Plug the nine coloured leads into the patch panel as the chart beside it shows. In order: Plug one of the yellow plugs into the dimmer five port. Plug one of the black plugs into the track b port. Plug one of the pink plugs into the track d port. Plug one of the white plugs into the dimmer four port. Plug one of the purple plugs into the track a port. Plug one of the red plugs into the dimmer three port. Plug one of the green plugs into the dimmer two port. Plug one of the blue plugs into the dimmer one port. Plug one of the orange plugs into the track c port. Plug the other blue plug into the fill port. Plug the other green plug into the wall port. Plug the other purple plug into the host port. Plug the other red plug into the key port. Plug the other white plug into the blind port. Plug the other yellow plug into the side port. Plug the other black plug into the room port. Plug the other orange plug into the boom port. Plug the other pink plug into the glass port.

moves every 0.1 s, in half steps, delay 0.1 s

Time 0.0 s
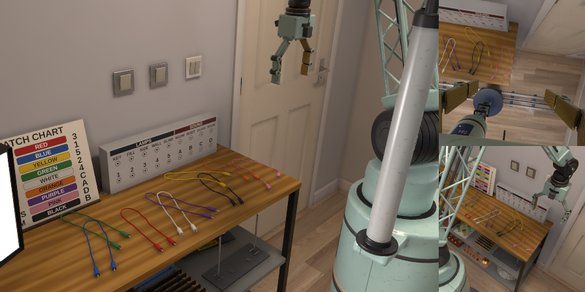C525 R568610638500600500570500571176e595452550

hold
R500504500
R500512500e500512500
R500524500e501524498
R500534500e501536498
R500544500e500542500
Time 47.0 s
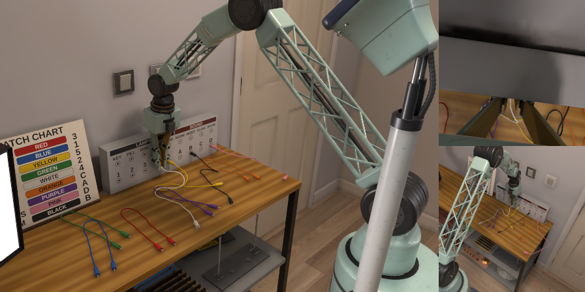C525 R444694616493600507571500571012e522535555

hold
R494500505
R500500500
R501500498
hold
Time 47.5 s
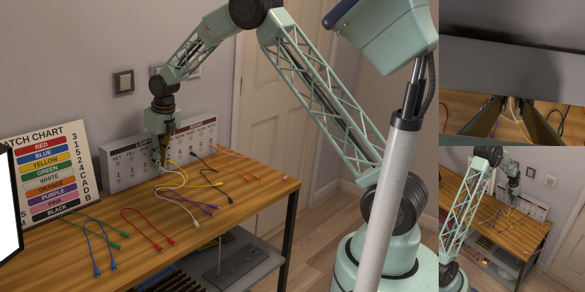C525 R444694616491599509571500571012e523534554

hold
R500500500500500500513
hold
hold
hold
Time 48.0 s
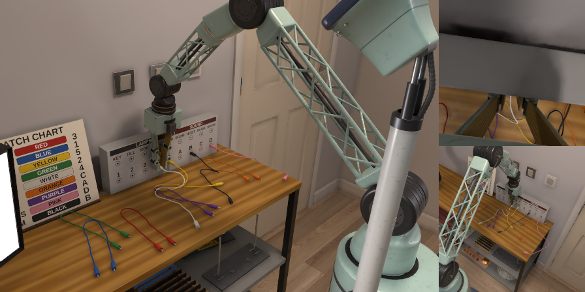C525 R444694616491599509571500571025e523534554

R501488498
R505468494
R523448477500502500500
R548440454500508500500
R559448442500524500500
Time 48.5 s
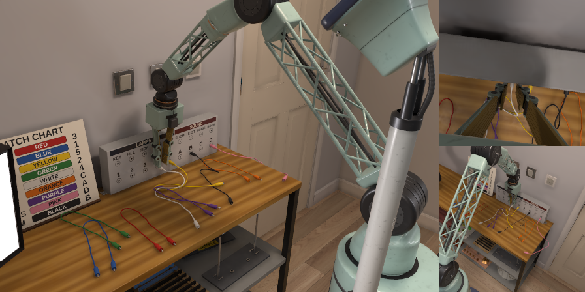C525 R449685611491599509572500569025e529526548

R554468446498546499500
R546486452498562496500
R543492457498568496500
R540494460497568498500
R539498462497570498500
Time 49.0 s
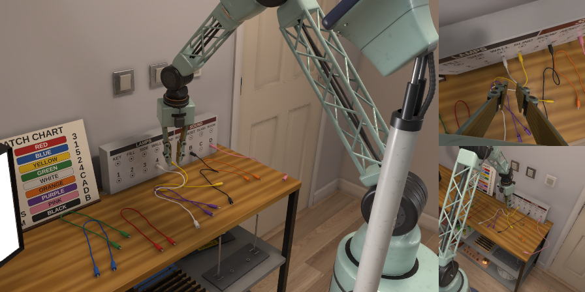C525 R461680598496599513597501524025e536516538

R540500460497572498500
R539500459498572496500
R540500458498574496500
R540500458498576499500
R544502456498578499500
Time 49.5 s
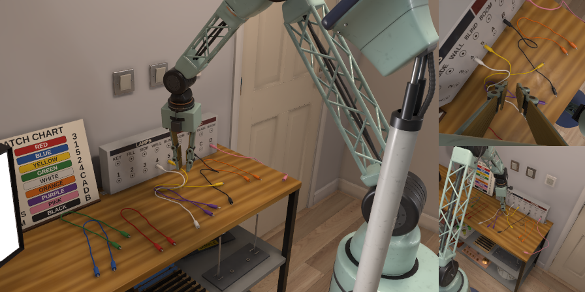C525 R473680586505599512587501451025e538512532

R544502456498580499500
R544502453497582498500
R546500450497584498500
R547502448497588498500
R547502448498588499500
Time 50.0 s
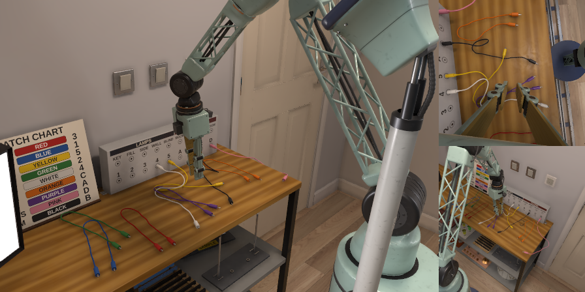C525 R485680573511599505528501404025e542509528

R547502448498588499500
R549502449496578499500
R544502453496564499500
R537500461497542498500
R529500469498520499500
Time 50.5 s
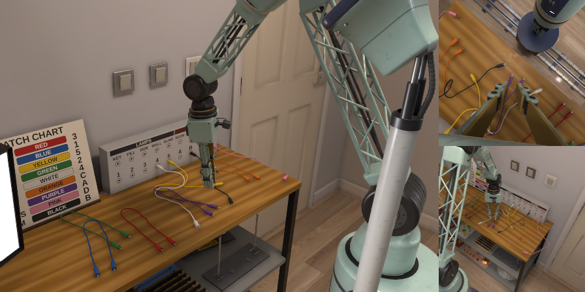C525 R496680561511599498472501404025e549504525

R516502482
hold
R500500500497500498500
hold
hold
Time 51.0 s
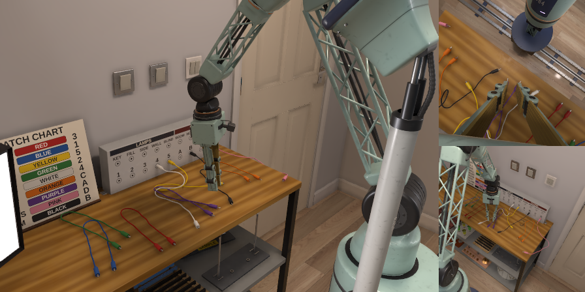C525 R498680560512599496471500404025e550504524

hold
R509520504
R518542509500502500500
R525568514500504500500
R527580513
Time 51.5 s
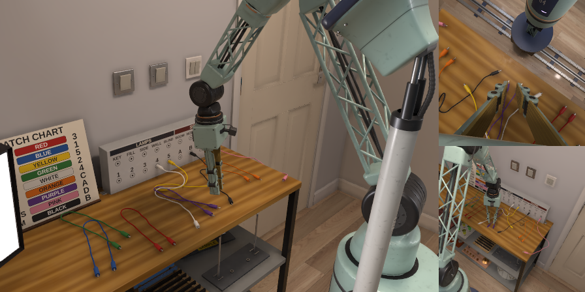C525 R501688561512599496470500405025e546507529

R520576510502502501500
R510560503502502501500
R503540500
R499530502
R490516503
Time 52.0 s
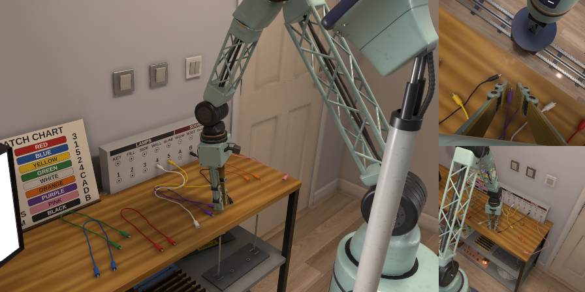C525 R504703563512599496468500405025e538514536

R481508505
R477500507
R474502508
R473502509
R478502506
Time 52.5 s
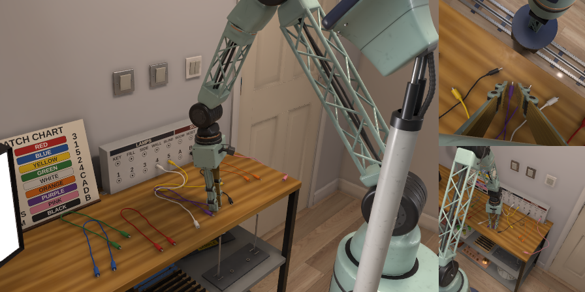C525 R497704565512599496468500405025e535516537

R485502506502500501490
R496502502500500500475
R500502500
R500500500
hold
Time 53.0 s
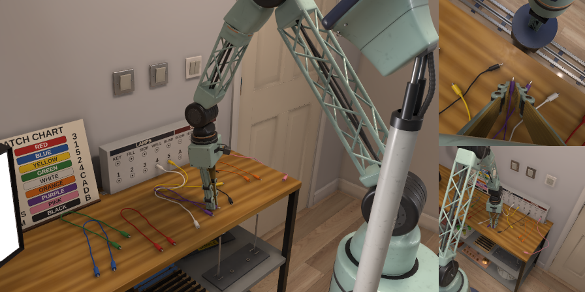C525 R496704565512599496468500405012e534517537

hold
R500478500
R500454503500494500500
R498432519500466500500
R494428538500438500500
R490444556500422500500
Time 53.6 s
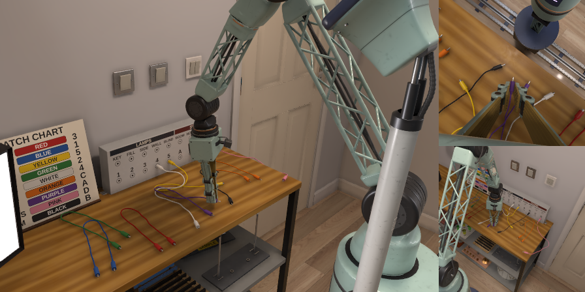C525 R496692569512599499491500400012e541511533

R488468566501414498500
R487488570501412498500
R488494569503414500500
R489498567504418501500
R489500564504420501500
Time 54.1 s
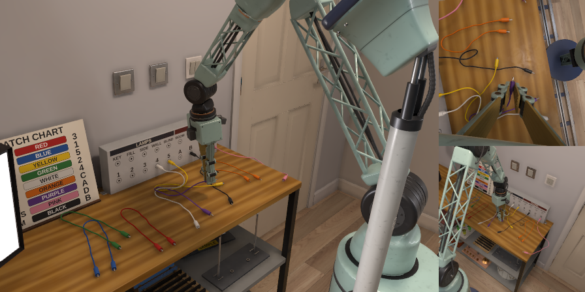C525 R492687586509599507563499422012e544511537

R487500563503424500500
R486500562502426501500
R486500557502428501500
R488500556503430502500
R484500553503432502500
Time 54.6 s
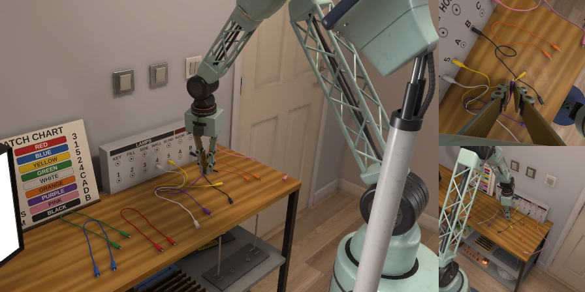C525 R489687602503599511598500479012e545513543

R483504552502434501500
R481504548502436501500
R478506549502436501500
R478506549502436501500
R471510551502436501500
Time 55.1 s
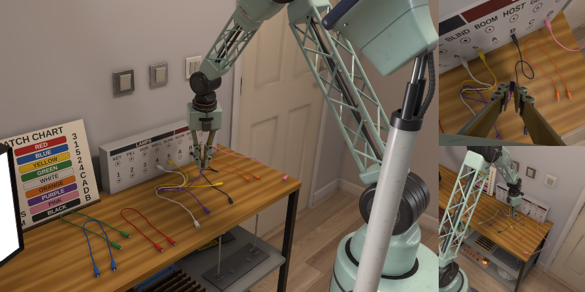C525 R484688615496599510592500538012e545517551

R466512552502438501500
R459514554503446502500
R452520556503466502500
R452520554503484502500
R461518541
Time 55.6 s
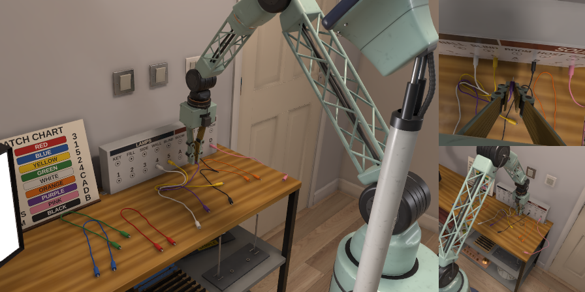C525 R473692629492599508571500571012e539527561

R476510525
R490504510
hold
R500500500
hold
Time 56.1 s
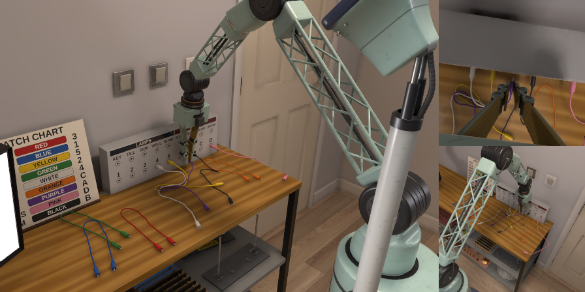C525 R469694632491599509571500571012e537529563

R500500500498500499500
hold
hold
R499500502
R495500504
